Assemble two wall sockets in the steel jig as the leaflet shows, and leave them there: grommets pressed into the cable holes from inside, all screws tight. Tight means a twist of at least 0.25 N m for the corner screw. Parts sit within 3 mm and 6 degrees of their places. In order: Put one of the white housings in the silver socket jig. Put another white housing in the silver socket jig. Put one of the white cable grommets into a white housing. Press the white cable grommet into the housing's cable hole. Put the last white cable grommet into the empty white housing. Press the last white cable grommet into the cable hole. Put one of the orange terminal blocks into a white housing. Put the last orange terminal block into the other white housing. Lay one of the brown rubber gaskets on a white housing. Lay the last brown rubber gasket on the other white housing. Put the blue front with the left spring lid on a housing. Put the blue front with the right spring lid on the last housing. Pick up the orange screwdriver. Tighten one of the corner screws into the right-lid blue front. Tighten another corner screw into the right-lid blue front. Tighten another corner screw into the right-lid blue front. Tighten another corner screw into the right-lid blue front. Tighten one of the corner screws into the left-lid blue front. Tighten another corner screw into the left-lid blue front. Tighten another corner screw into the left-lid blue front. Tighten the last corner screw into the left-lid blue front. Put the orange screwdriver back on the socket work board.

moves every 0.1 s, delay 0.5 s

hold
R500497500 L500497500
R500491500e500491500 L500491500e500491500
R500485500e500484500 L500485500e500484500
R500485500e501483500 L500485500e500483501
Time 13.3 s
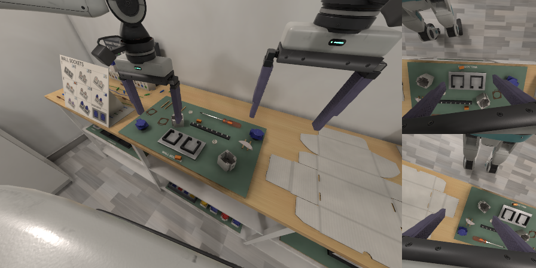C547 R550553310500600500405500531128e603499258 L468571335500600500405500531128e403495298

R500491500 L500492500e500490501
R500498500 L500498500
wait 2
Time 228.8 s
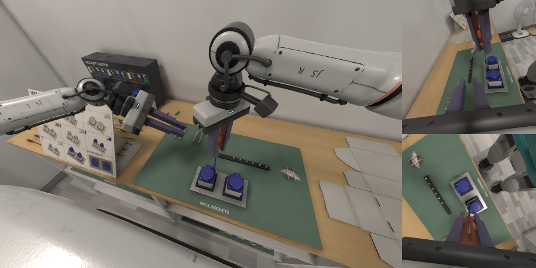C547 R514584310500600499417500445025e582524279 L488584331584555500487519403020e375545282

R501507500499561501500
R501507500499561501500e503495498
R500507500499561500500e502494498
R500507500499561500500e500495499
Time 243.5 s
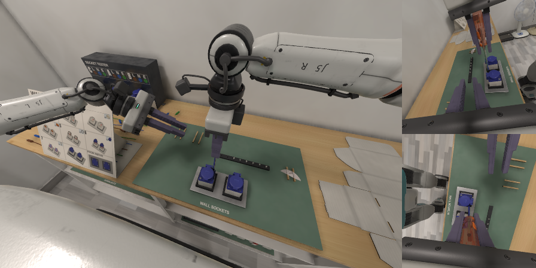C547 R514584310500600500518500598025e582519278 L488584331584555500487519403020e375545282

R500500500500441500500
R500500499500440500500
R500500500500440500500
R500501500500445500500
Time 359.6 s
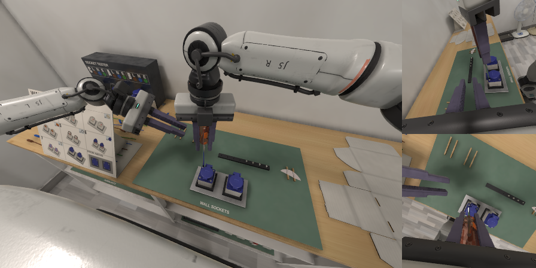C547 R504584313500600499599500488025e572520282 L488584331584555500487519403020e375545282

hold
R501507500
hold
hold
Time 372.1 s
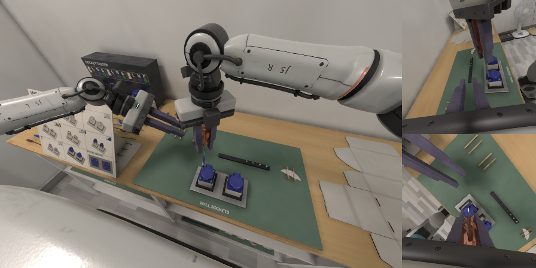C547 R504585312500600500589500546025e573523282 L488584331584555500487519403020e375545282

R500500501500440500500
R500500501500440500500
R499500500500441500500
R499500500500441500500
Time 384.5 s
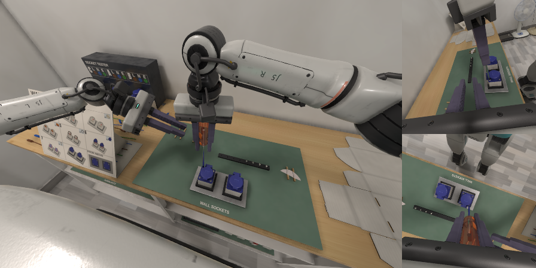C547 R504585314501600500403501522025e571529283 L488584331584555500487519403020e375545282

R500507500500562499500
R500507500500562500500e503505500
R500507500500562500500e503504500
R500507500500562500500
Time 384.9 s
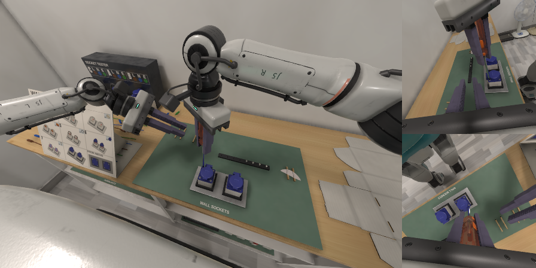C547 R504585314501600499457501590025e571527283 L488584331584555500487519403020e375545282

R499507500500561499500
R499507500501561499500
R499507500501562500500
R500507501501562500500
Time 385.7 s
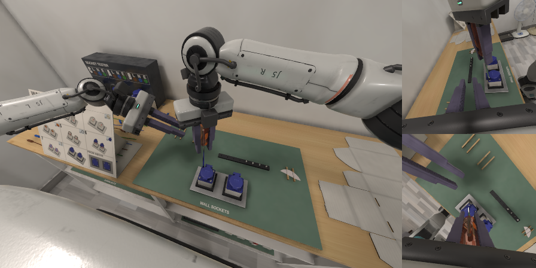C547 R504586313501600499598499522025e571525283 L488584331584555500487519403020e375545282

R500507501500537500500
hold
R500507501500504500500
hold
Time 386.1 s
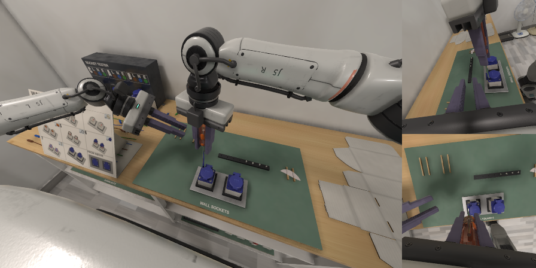C547 R503586313501600499577498437025e571523282 L488584331584555500487519403020e375545282

hold
R501503500501501501500
R501500499501498501500
R501499499501482501500
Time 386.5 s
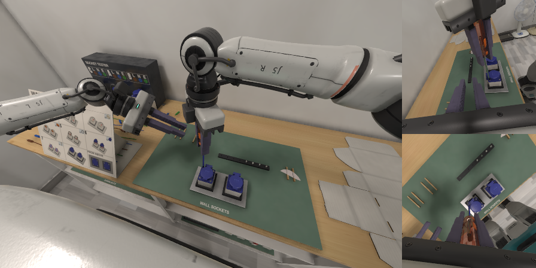C547 R503586313501600499535499406025e570522282 L488584331584555500487519403020e375545282

R500499499501463501500
R500499499500454500500
R501500500500452500500
R501500500500452500500
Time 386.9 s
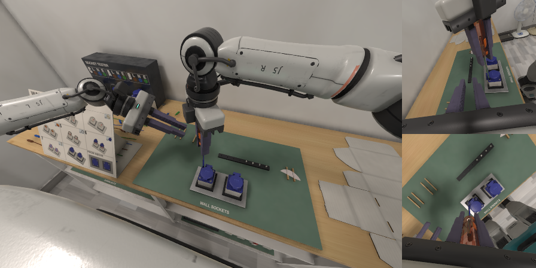C547 R503586313501600499534499406025e571522282 L488584331584555500487519403020e375545282

R501500500500453500500
R501500500500453500500
R500500500500452500500
R500500500500452500500
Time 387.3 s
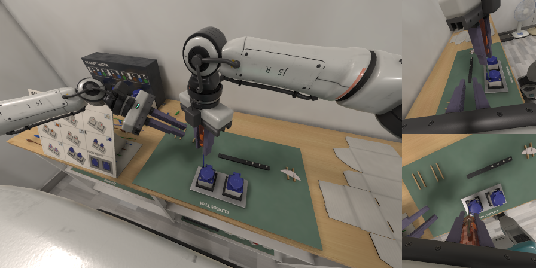C547 R504585313500600500573500431025e572523282 L488584331584555500487519403020e375545282

R500500500500456500500
R500503500500472501500
R501507500500494500500
R500506500500522500500
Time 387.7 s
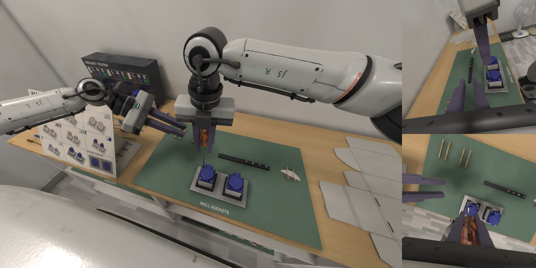C547 R504586313500600500600500496025e572524282 L488584331584555500487519403020e375545282

R499506500500545500500
R499507501499555500500
R499507502499557500500
R499507502499557499500
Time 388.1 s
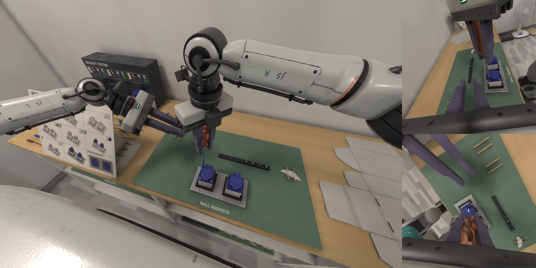C547 R504586313500600500585500553025e573526282 L488584331584555500487519403020e375545282

R499507502500557499500
R499507501500557499500
R499506501500554500500
R500503500501535500500
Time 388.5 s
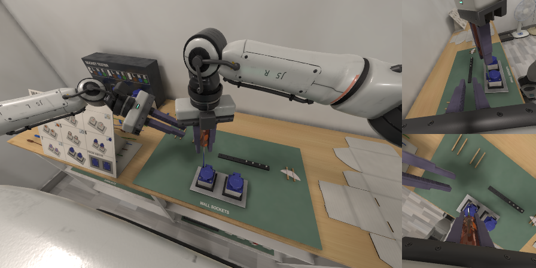C547 R504586313500600500600500504025e572525282 L488584331584555500487519403020e375545282

R501499499501510501500
R501499499501478501500
R500500499501457500500
R500504500500464500500
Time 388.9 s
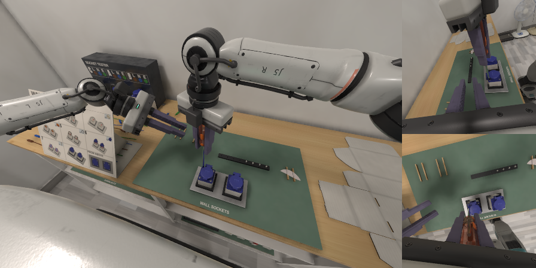C547 R504586313501600499570499429025e571523282 L488584331584555500487519403020e375545282

R500507500500481500500
R500508500500493500500
R500508500500498500500
hold
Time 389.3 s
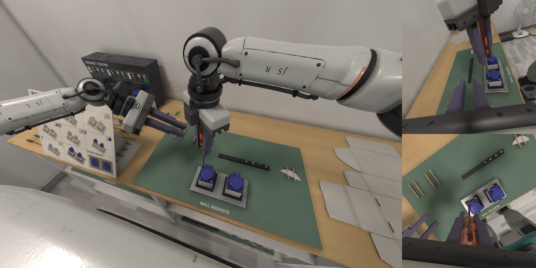C547 R504586313500600500559500419025e572522282 L488584331584555500487519403020e375545282

hold
R500508501500508500500
R500508501499515500500
R500508501499515500500
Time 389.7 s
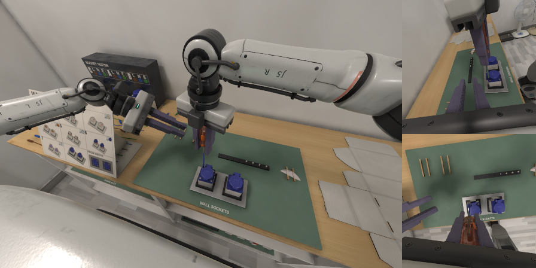C547 R504586313500600501584500445025e572523282 L488584331584555500487519403020e375545282

R500508500500512500500
R500508500500510500500
R500508501500510500500e500506501
R500509501500510500500
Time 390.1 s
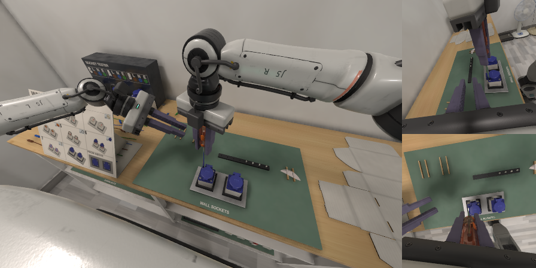C547 R504586313500600500580500440025e572523282 L488584331584555500487519403020e375545282

R500508501500510500500
R500508500500510500500
R500508501500510500500
R500508501500513501500
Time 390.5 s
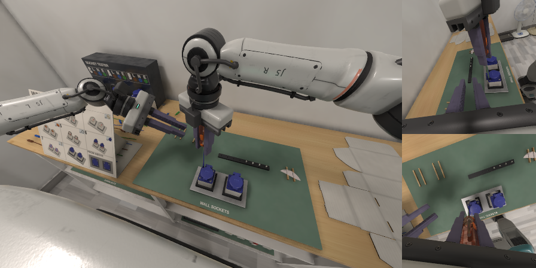C547 R504586313500600500569500428025e572523282 L488584331584555500487519403020e375545282

R500508500500516501500
R500508500500520500500
R500508501500521500500
R500508501500514500500
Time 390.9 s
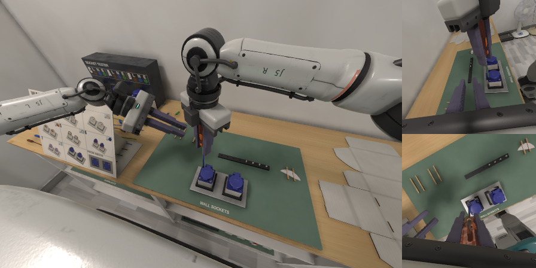C547 R504586313501600500559500419025e572523282 L488584331584555500487519403020e375545282

hold
hold
R500503500
R500499500500498500500
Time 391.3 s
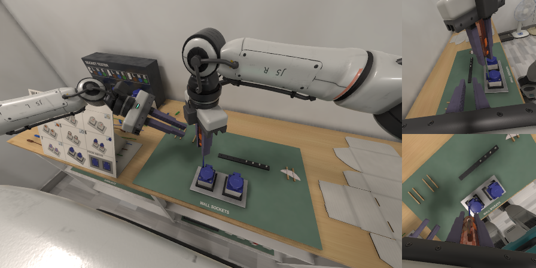C547 R504586313500600500538500408025e572523282 L488584331584555500487519403020e375545282

R500498500500481500500
R500498500500463501500
R501500499500455501500
R501500500500453500500
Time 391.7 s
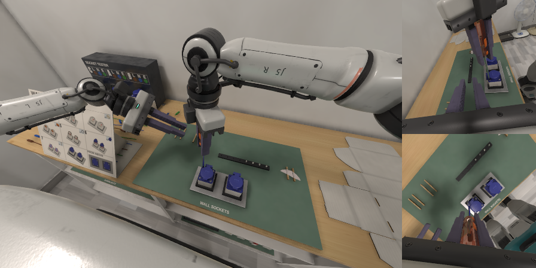C547 R504586313500600500531500405025e572522282 L488584331584555500487519403020e375545282

R501500500500452500500
R500500499500452500500
R501500500501452500500
R501500500501452500500
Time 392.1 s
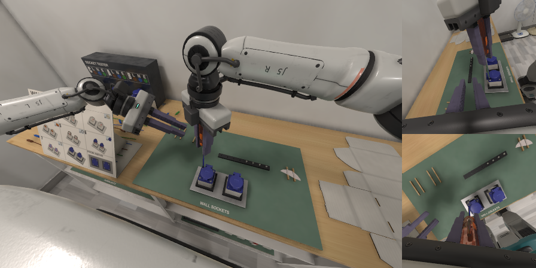C547 R504585313500600500564500423025e572523282 L488584331584555500487519403020e375545282

R501500500500453500500
R500500500500456500500
R500504500500472500500
R500507500500494500500
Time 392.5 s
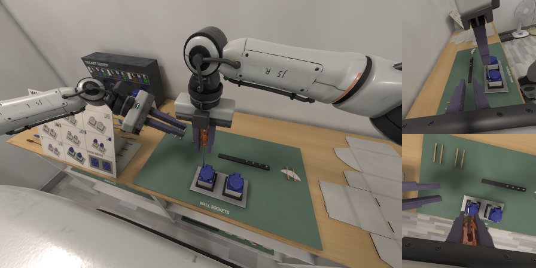C547 R504585313500600500599500484025e572524282 L488584331584555500487519403020e375545282

R500506500500521500500
R499507501499543500500
R498506501499555500500
R498506501499556499500
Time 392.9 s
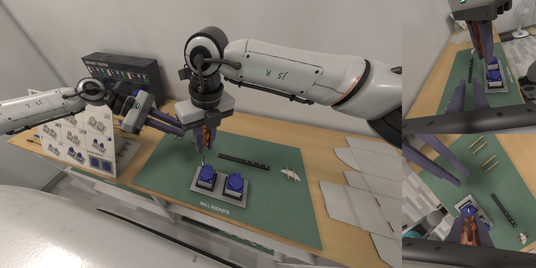C547 R504586313500600500588500548025e573526282 L488584331584555500487519403020e375545282

R498506501499555499500
R499506501500555500500
R499506500500556500500
R499506500500552500500
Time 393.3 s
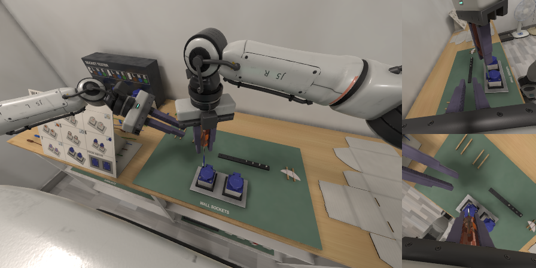C547 R504586313500600500599500512025e572526282 L488584331584555500487519403020e375545282

R499503499501533500500
R500499499501509501500
R501499499501478501500
R501500500500457501500
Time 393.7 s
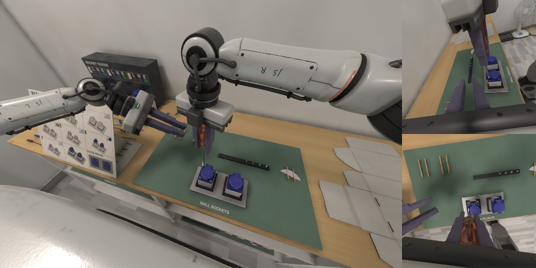C547 R504586313501600499576499435025e571524282 L488584331584555500487519403020e375545282

R500504500500464500500
R500507500500481500500
R500508500
R500508500500498500500
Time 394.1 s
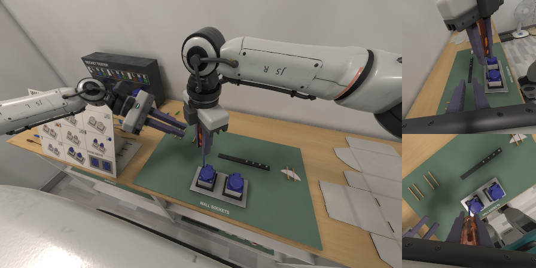C547 R504586313500600500552500415025e572522282 L488584331584555500487519403020e375545282

hold
hold
R500508501500508500500
R500508501500515500500
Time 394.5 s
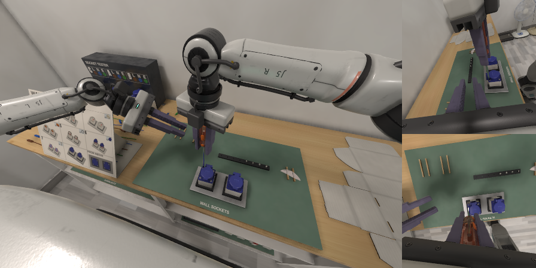C547 R504586313500600500583500445025e572524282 L488584331584555500487519403020e375545282

R500508501500515500500
R500508501500512500500
R500508501500510500500
R500509501500510500500
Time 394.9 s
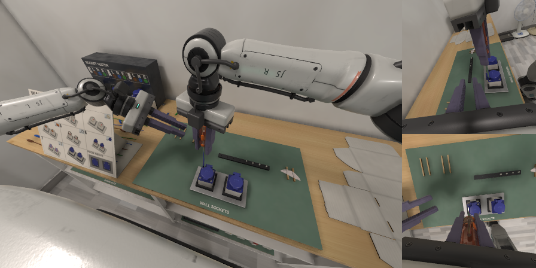C547 R504586313500600500583500445025e572524282 L488584331584555500487519403020e375545282

R500508501500510500500
R500508500500510500500
R500508500500510500500
R500508501500510500500
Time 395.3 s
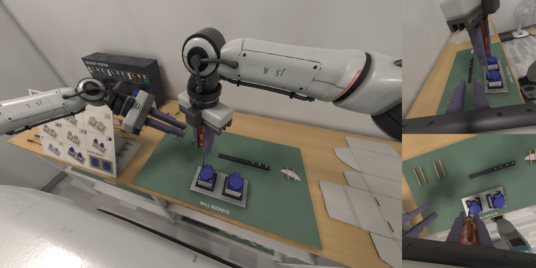C547 R504586313500600500571500430025e572523282 L488584331584555500487519403020e375545282

R500508501500513500500e501507501
R500508501500516500500e500505501
R500508500500519500500e502504500
R500508500500521500500e502503500
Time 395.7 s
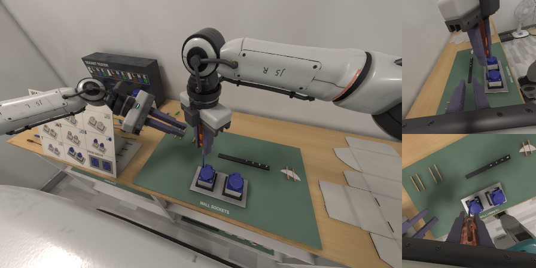C547 R504586313501600500562500421025e572523282 L488584331584555500487519403020e375545282

R500508500500514500500e501502500
hold
hold
hold
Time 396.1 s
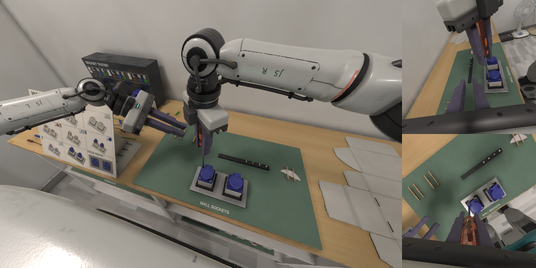C547 R504586313501600500545500411025e571523282 L488584331584555500487519403020e375545282

R500493501
R501480501500499500500
R507475502500484501500
R514482504500467500500
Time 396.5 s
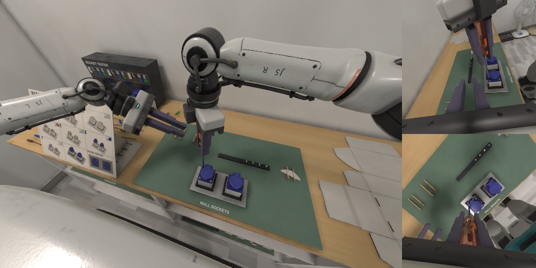C547 R504586313501600500531500405025e572523282 L488584331584555500487519403020e375545282

R519491507500455500500
R521497508500449500500
R522500507500447500500
R522501507500447500500
R522501507500446500500
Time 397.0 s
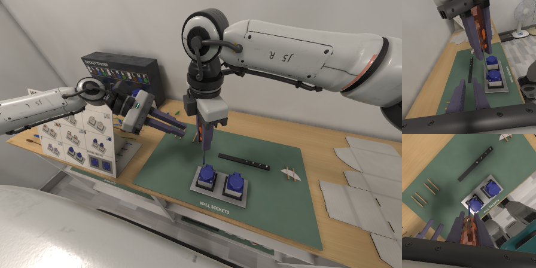C547 R505579313500600500540500408025e573520281 L488584331584555500487519403020e375545282

R522500507500446500500
R522500507500446500500
R522501508500446500500
R522501508500446500500
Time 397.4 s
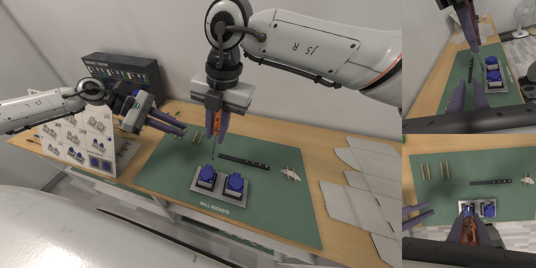C547 R514577316500600500591500459025e578521280 L488584331584555500487519403020e375545282

R522500507500446500500
R522500507500446500500e512497494
R522501507500446500500e512493493
R522500508500447500500
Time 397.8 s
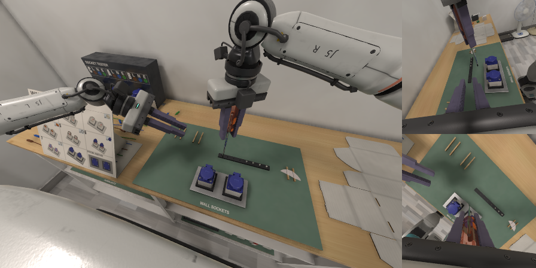C547 R523577320500600500593500538025e585524278 L488584331584555500487519403020e375545282

R522500508500447500500
R522501507500446500500
R522500507500446500500
R522500508500446500500
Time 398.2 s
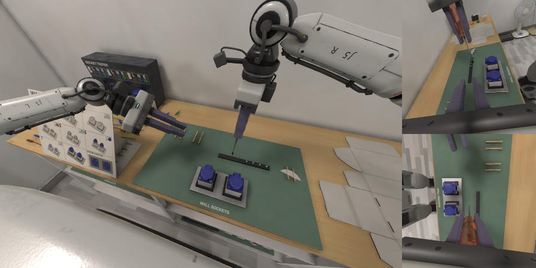C547 R533577323500600500536500593025e590525276 L488584331584555500487519403020e375545282

R521502507500449500500
R516508505500462499500
R510512503501477499500
R504509501500489500500
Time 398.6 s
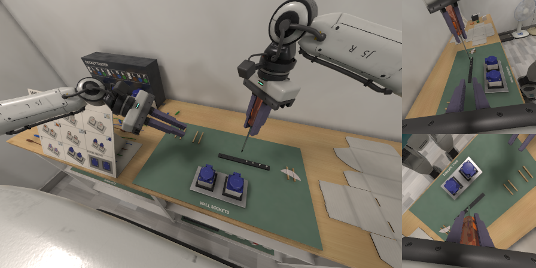C547 R543578326500600500457500590025e595525274 L488584331584555500487519403020e375545282

R500503500500496500500
hold
hold
R500514500
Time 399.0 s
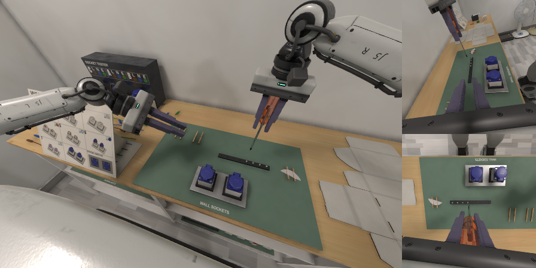C547 R552579329500600500409500540025e598527272 L488584331584555500487519403020e375545282

R500527499
R501531499500500501500
R500528499
R500520499
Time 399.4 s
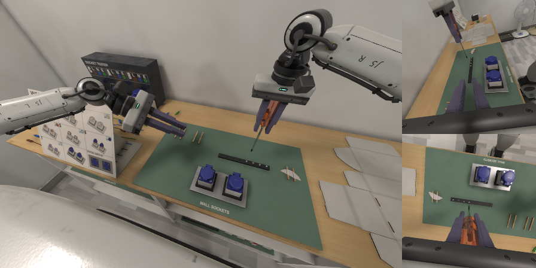C547 R553582329501600500405501531025e599528272 L488584331584555500487519403020e375545282

R500510500
R500505500
R500503500
R500502500
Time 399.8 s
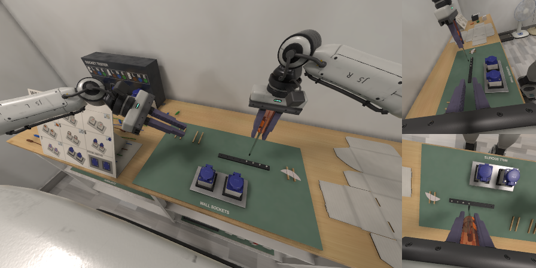C547 R553591329500600500405500531025e600533271 L488584331584555500487519403020e375545282

hold
hold
hold
R500500500
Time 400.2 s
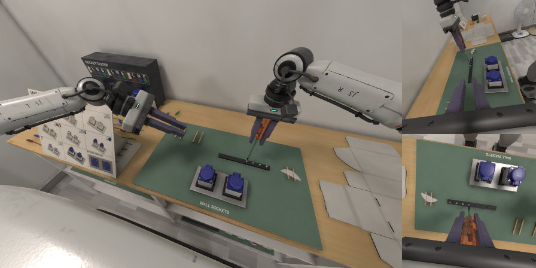C547 R553597329500600500405500531025e601536271 L488584331584555500487519403020e375545282

R500502500
R500503500
R500503500
R500503500
R500503499
hold
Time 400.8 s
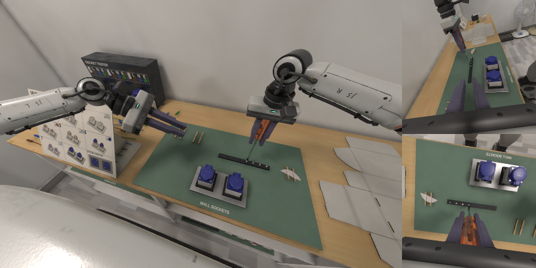C547 R553598329500600500405500531025e601536271 L488584331584555500487519403020e375545282

hold
R500499500
R500497500
R500495500
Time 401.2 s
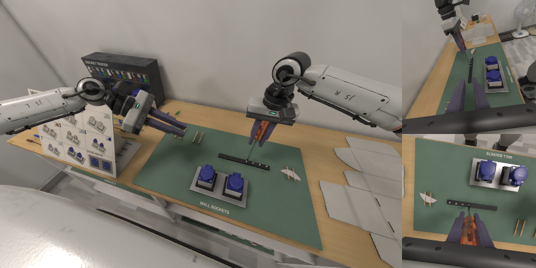C547 R553599329500600500405500531025e601537271 L488584331584555500487519403020e375545282

R500494500
R500493500
R500491500
R500482500
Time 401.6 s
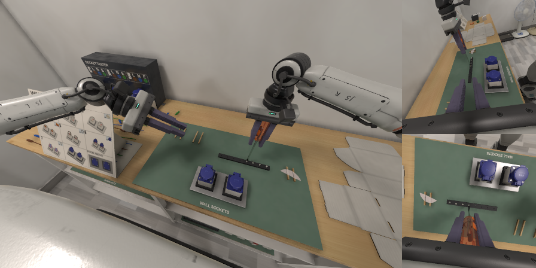C547 R553599329500600500405500531025e601537271 L488584331584555500487519403020e375545282

R500472500
R499467500
R500470500
R500482500
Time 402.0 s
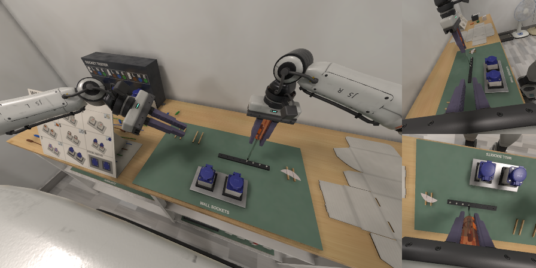C547 R553597329500600500405500531025e601536271 L488584331584555500487519403020e375545282

R500494500
hold
hold
R493490491500492500500
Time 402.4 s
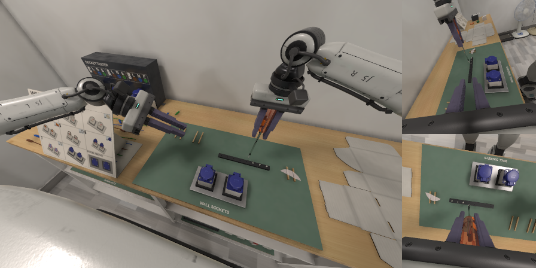C547 R553586329500600500405500531025e600531271 L488584331584555500487519403020e375545282

R485482481500483500500e501488498
R474483468500473500500e501479496
R467489458500465500500
R464492454499461500500
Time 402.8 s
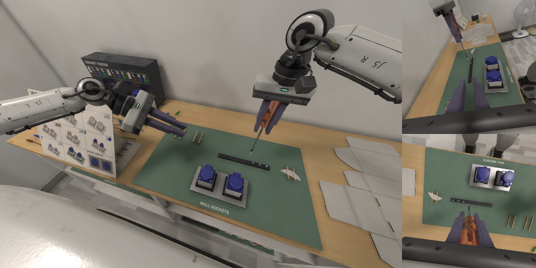C547 R553581329500600500405500531025e600529271 L488584331584555500487519403020e375545282

R463493454499460500500
R466494458499463500500
R471497464499469500500
R481506477499480500500
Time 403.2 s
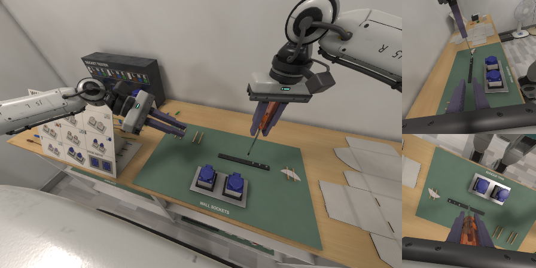C547 R544576318500600501400500500025e600524270 L488584331584555500487519403020e375544282

R492514491499492500500
R498511498499498501500
R500504500
hold
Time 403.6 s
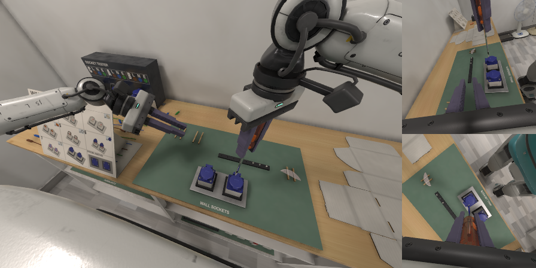C547 R529573300501600501416501446025e598522271 L488584331584555500487519403020e375545282

hold
R500505500
R501509499
R501510499501501500500
